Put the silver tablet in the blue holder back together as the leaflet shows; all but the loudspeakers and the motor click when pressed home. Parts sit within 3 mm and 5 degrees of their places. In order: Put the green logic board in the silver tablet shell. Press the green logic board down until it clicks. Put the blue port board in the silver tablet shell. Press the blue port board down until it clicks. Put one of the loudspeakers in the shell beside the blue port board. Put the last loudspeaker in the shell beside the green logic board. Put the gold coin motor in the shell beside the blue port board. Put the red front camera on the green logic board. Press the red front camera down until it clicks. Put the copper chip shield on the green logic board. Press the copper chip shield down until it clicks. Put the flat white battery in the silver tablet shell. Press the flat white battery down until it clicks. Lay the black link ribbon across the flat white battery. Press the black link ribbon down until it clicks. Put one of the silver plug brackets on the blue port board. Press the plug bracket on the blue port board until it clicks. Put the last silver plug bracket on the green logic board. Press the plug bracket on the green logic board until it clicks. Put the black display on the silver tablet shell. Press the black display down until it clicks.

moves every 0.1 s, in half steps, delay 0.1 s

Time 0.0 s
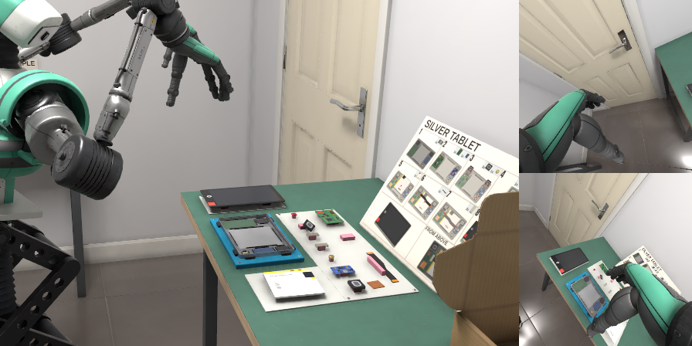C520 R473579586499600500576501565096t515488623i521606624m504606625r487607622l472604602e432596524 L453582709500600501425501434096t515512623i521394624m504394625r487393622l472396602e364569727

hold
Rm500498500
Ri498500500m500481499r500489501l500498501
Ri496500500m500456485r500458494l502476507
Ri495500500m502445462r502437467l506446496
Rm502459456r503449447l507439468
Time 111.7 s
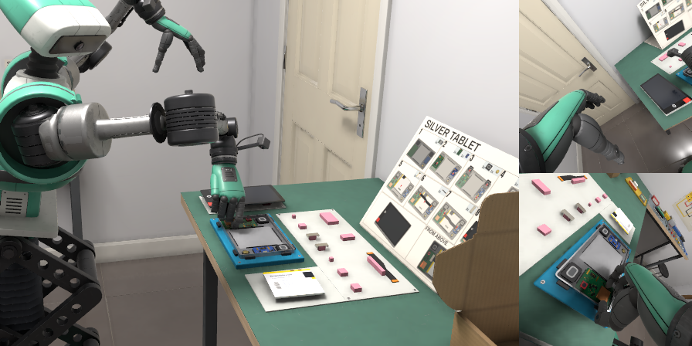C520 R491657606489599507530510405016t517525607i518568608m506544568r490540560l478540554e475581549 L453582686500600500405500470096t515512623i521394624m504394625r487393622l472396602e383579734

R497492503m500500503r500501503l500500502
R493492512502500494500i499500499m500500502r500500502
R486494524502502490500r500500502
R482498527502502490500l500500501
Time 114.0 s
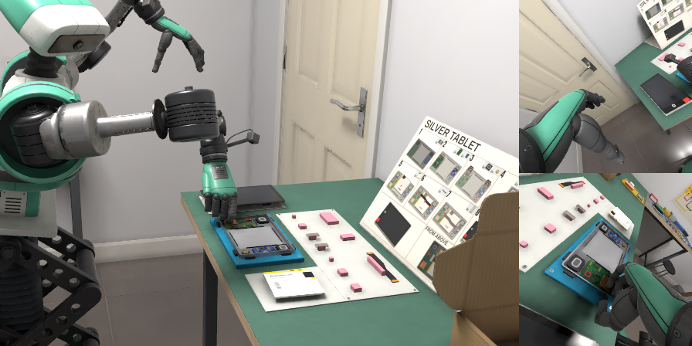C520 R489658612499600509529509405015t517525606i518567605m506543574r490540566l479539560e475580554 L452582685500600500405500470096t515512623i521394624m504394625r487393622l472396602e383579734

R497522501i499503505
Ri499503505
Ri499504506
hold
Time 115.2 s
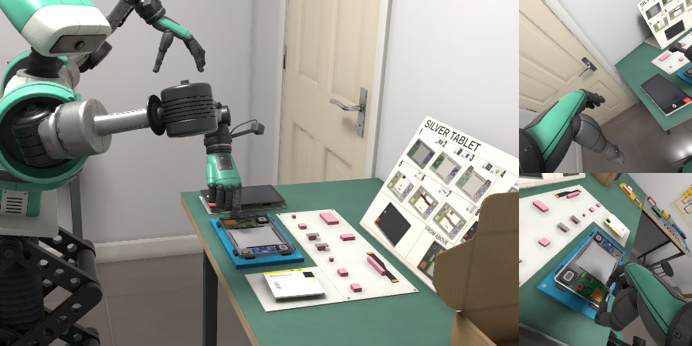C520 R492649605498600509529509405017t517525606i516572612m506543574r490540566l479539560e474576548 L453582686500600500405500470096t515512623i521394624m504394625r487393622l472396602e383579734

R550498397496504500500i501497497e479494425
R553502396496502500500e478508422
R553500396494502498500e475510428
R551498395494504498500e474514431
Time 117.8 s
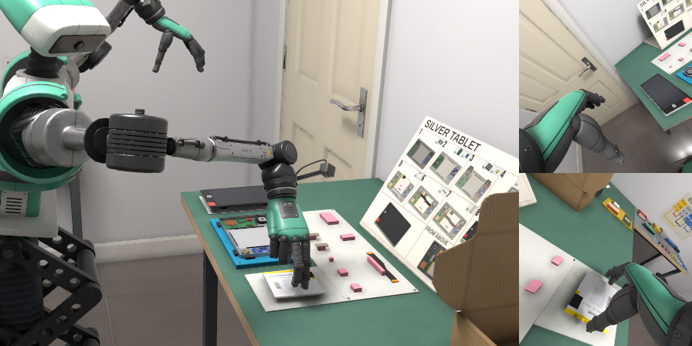C520 R525650538500600500522500403088t518493624i521602625m505589626r490540566l479539560e457580509 L453582686500600500405500470096t515512623i521394624m504394625r487393622l472396602e383579734

Rm500506500
Rt499502501i500498501m500499501
R500504500t500501500i500499500m500499500
R500510500t500501501
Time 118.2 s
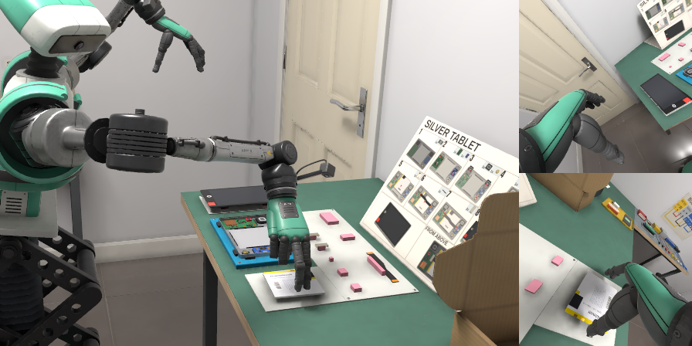C520 R525650538500600500522500403096t515488623i524605625m506606625r490540566l479539560e457580509 L453582686500600500405500470096t515512623i521394624m504394625r487393622l472396602e383579734

R500520500
R500526500
R499524502e504516501
R500518500e503520499
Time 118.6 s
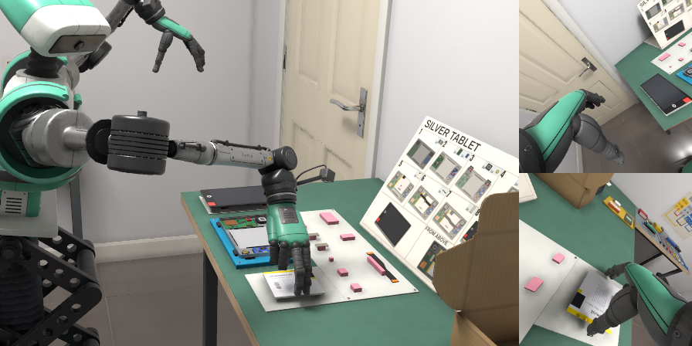C520 R525654538500600500522500403096t515489623i524604625m506605625r490540566l479539560e457581510 L453582686500600500405500470096t515512623i521394624m504394625r487393622l472396602e383579734

R498510499
hold
hold
hold
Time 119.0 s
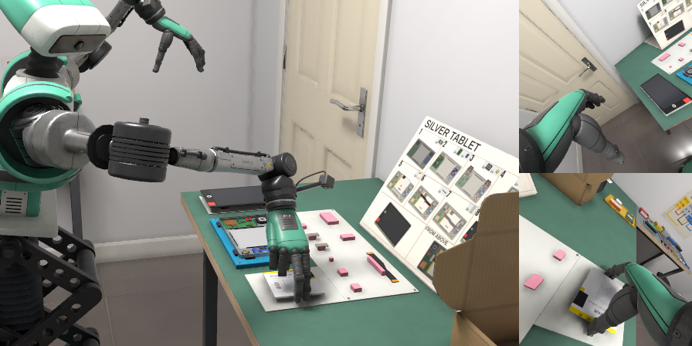C520 R525656538500600500522500403096t515489623i524604625m506605625r490540566l479539560e458584509 L453582685500600500405500470096t515512623i521394624m504394625r487393622l472396602e383579734

Rt500504501i500498501m500498500
R500500500t500508501i500492501m500495500
Ri500493501m500494500
Rt500501500i500499500m500499500
Rt500507502i500499501m500499501
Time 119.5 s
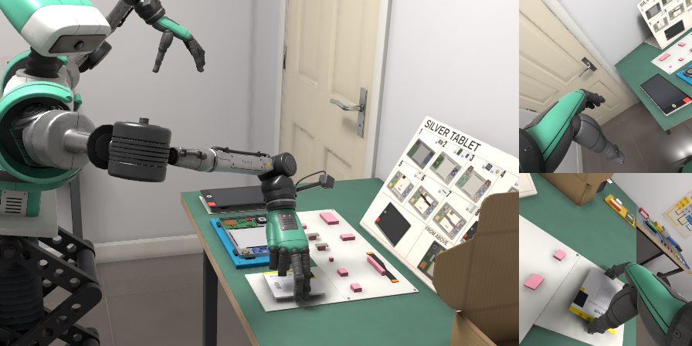C520 R525656538500600500522500403095t515492624i524601625m506602625r490540566l479539560e458584509 L453582686500600500405500470096t515512623i521394624m504394625r487393622l472396602e383579734

Rt500512503i500496502m500497501r500500497l500500498
Rm500495501
Ri499494501r500500497l501500497
Rr500500497
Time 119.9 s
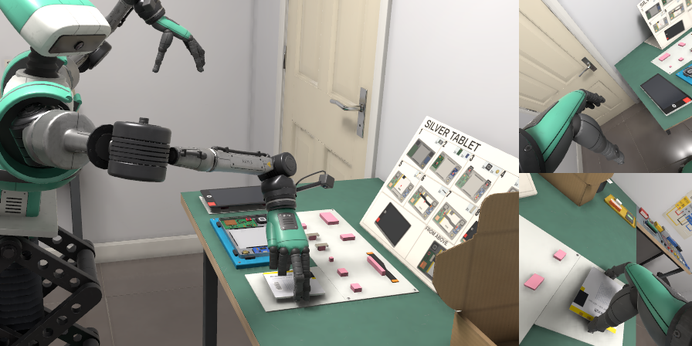C520 R525656538500600500522500403095t515493624i524603625m506603625r490540564l479539558e458584509 L453582686500600500405500470096t515512623i521394624m504394625r487393622l472396602e383579734

Rl501501497
Rm500495500r500500497
hold
Rr499500497l500500498
hold
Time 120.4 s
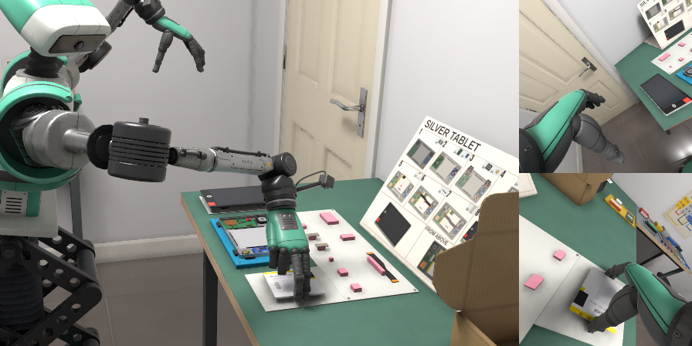C520 R525656538500600500522500403094t515493624i523602625m506602625r491540560l480540555e458584509 L453582686500600500405500470096t515512623i521394624m504394625r487393622l472396602e383579734

Rr500501498l500500498
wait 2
R498480499r499501499l500501499
R496460505
R489440528
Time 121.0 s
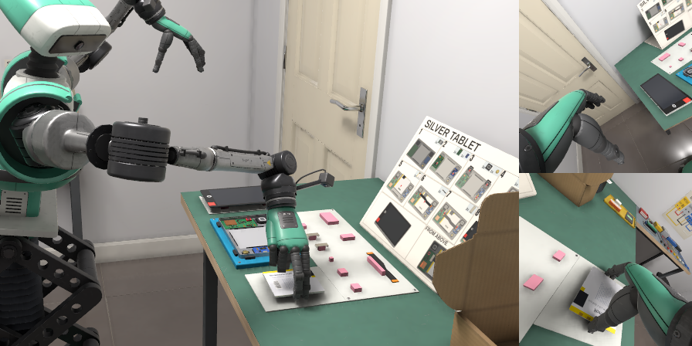C520 R525654538500600500522500403094t515493624i523602625m506602625r490541557l479541552e457584509 L453582686500600500405500470096t515512623i521394624m504394625r487393622l472396602e383579734

R480436555500498500500r500501499l500501499
R471456583e521478528
R464482600500496500500e530480542
R460498609e536484555
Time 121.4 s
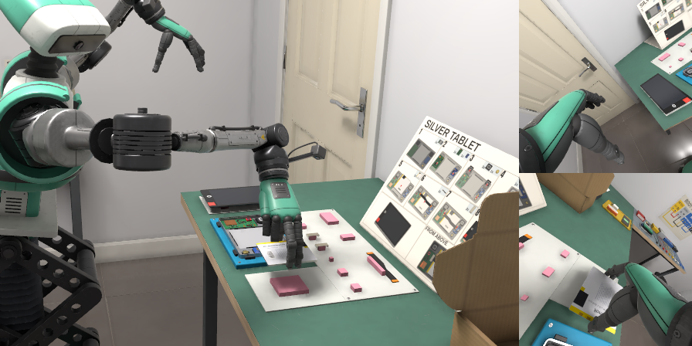C520 R521644548501600500523500403094t515493624i523602625m506602625r490542556l478542551e458580511 L453582685500600500405500470096t515512623i521394624m504394625r487393622l472396602e383579734

R460500609500496500500e538484561
R460500609499496502500
R461500607
R462506605502496501500
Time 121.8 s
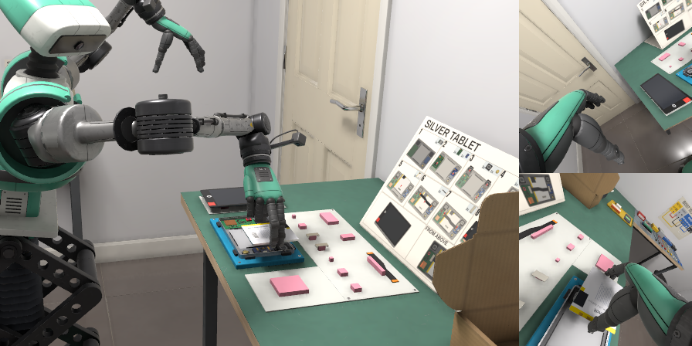C520 R513644570501600499526499403094t515493624i523602625m506602625r490542556l478542551e466577523 L453582685500600501405500470096t515512623i521394624m504394625r487393622l472396602e383579734

R463518597502496501500
R475532563e520506553
R489540528
R498528506
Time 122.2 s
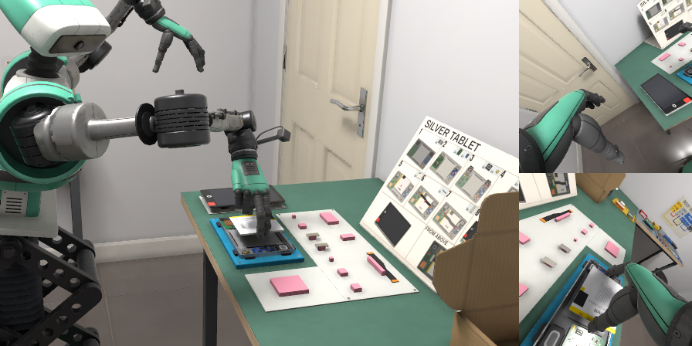C520 R506649589500600499528499404094t515493624i523602625m506602625r490542556l478542551e472578537 L453582686500600500405500470096t515512623i521394624m504394625r487393622l472396602e383579734

hold
hold
hold
hold
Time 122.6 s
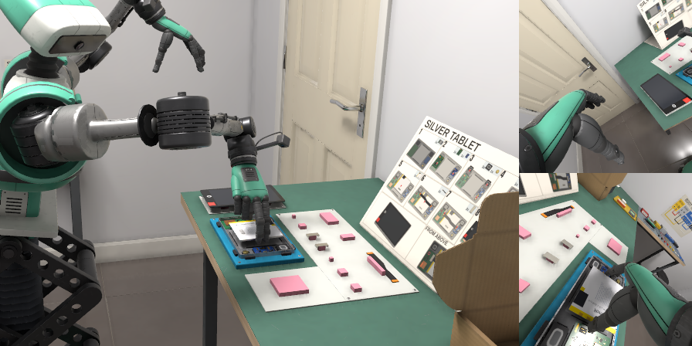C520 R506651589500600500528499404094t515493624i523602625m506602625r490542556l478542551e472579538 L453582685500600500405500470096t515512623i521394624m504394625r487393622l472396602e383579734

hold
R503504499501500503500
R502508501502500505500t501510502i500494502r500501500
R502512501
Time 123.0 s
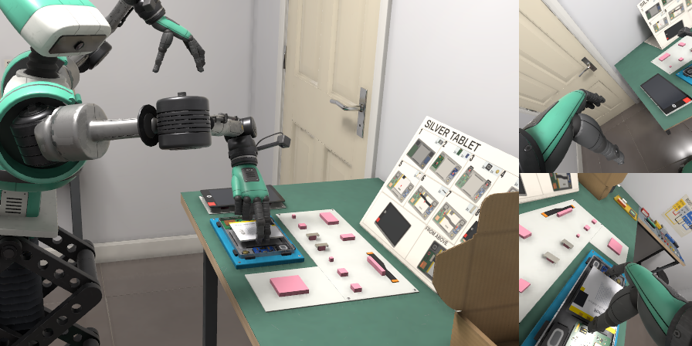C520 R506652589499600500528500404094t515493624i523602625m506602625r490542556l478542551e472579538 L453582686500600500405500470096t515512623i521394624m504394625r487393622l472396602e383579734

R500510500
hold
hold
R500502500t500507501i500496501m499497500
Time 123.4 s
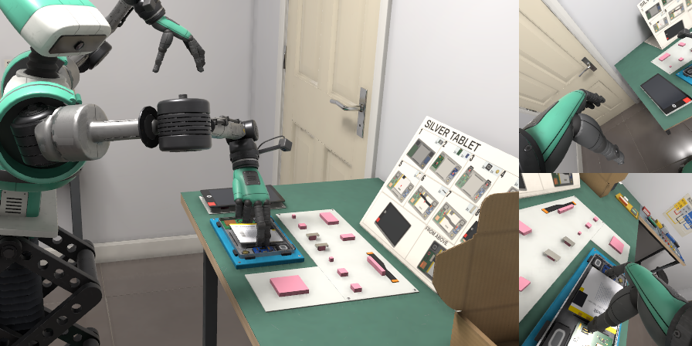C520 R506654589498600500528501404094t516493624i524602625m506602625r490543556l478542551e473580538 L453582686500600500405500470096t515512623i521394624m504394625r487393622l472396602e383579734

Rt500502500i500499500m500499500
Rt500499500i500501500m500501500
Rt500499500i500501500m500501500
Rt500499500i500502499m500502500
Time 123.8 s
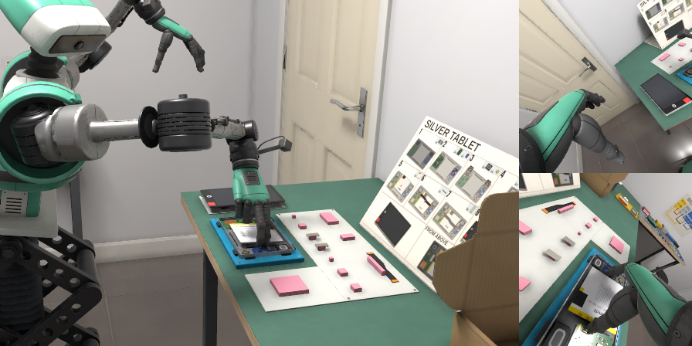C520 R506654589498600500528501404096t516491624i524603625m506602625r490543556l478542551e473580539 L453582686500600500405500470096t515512623i521394624m504394625r487393622l472396602e383579734

Rt500498499m500503500
Rm500504501
Ri500503499
Rm500503500
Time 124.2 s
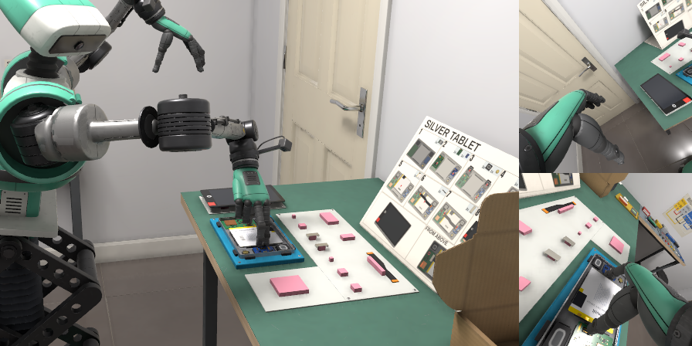C520 R506654589498600500528501404096t516490623i524601626m506604625r490543556l478542551e473580539 L453582686500600500405500470096t515512623i521394624m504394625r487393622l472396602e383579734

Rm500503500
hold
hold
hold
Rm500503499
hold
hold
hold
hold
Rm500504500
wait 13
Rm500504499
hold
hold
hold
Rm500505500
hold
hold
hold
hold
hold
hold
hold
hold
hold
Rm500505499
hold
hold
hold
R501500498
R501494498
R501488498
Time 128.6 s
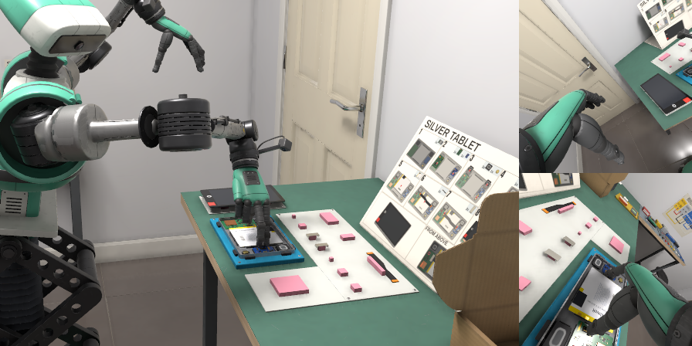C520 R506654590498600500528501404096t516489623i524603625m506606625r490543556l478542551e473580539 L453582686500600500405500470096t515512623i521394624m504394625r487393622l472396602e383579734

R501484498m500503499
R500484500m500497500r500500503l500499501
Rm500496500r500499504l501498505
R498496499m500497501r500498507l500498504
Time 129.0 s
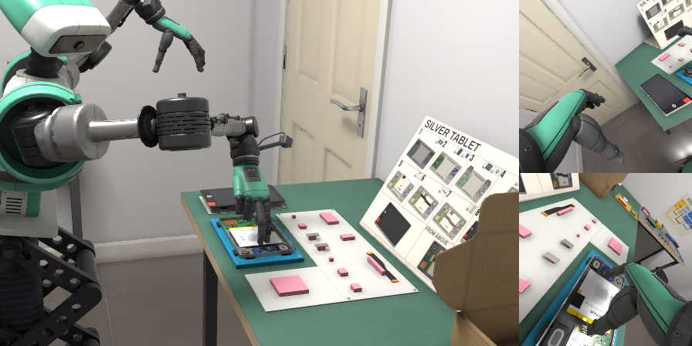C520 R507651589498600501528501404096t516489623i524603625m506609624r490543557l478542551e472579538 L453582685500600500405500470096t515512623i521394624m504394625r487393622l472396602e383579734

Rm500498501l501498504
Rr500500503l500499505
Rr500500502l500500502
Ri499502499m500493500r500499501
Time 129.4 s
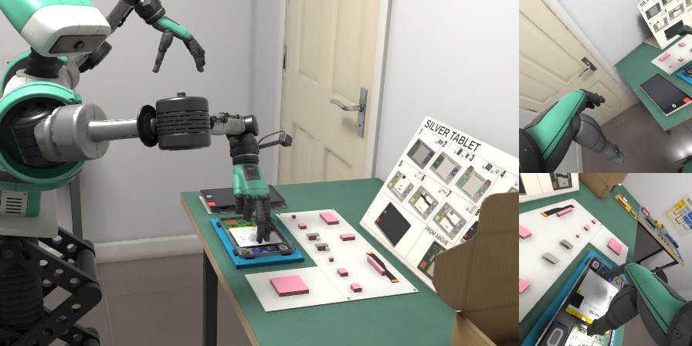C520 R506651589498600501528501404096t516489623i524603625m506605625r490541563l479539557e472579538 L453582686500600500405500470096t515512623i521394624m504394625r487393622l472396602e383579734

Ri496503499m498474495
Rt500499500i494503498m499450476r500499501
Ri493503498m500449455r500500502l501500501
Rm501468460l501500502
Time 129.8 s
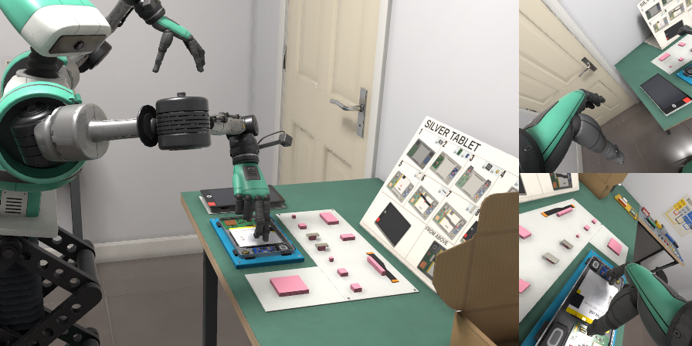C520 R506651589498600501528501404086t516489623i520604625m505576619r490540565l478539557e472579538 L453582686500600500405500470096t515512623i521394624m504394625r487393622l472396602e383579734

Rm501491476
Rm501498491
Rm500499495
hold
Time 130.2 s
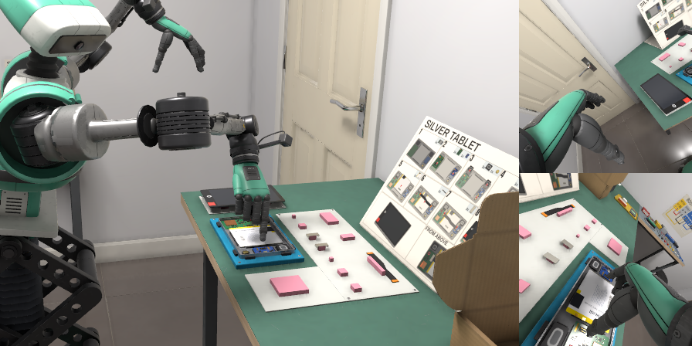C520 R506651589498600501528501404070t515488623i515601625m506545578r490540566l479539559e472579538 L453582686500600500405500470096t515512623i521394624m504394625r487393622l472396602e383579734

Rt500509501i500497500
R499498502t500514501i500492500
R499500504t500515500i500491500
R497500507502500501500t500512494
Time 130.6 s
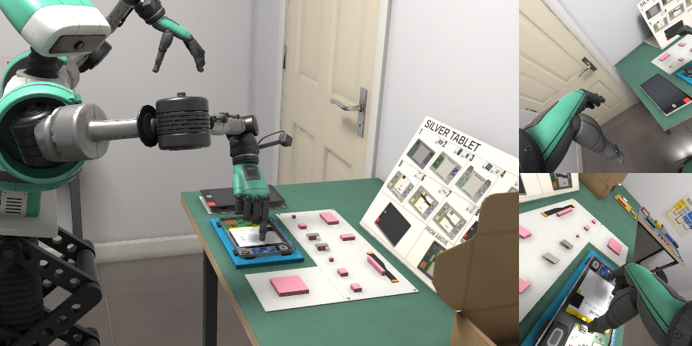C520 R506651589498600501528501404059t516496624i515596627m506544575r490540566l479539559e472579538 L453582686500600500405500470096t515512623i521394624m504394625r487393622l472396602e383579734

R494502509t500513486i500492490
R494500509504500500500t500511484i500490485
R494500509t500504491i501490483
R495500507504500500500t500503495i500497493
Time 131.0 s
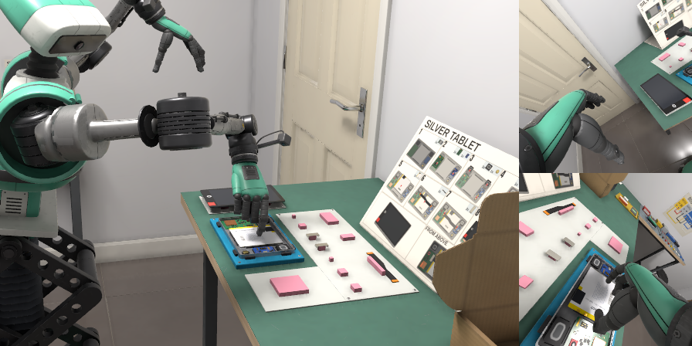C520 R506651591498600502528503404035t516513612i515583617m506544575r490540566l479539559e472580538 L453582686500600500405500470096t515512623i521394624m504394625r487393622l472396602e383579734

R494500509t499500500i500501501
R494500509504500501500t500504498i500498501m500500498r500500498l500500499
R494500510t500500499i500499499m500500499r500500499l500500501
R494502509504500500500t500502500i500498499l500500499
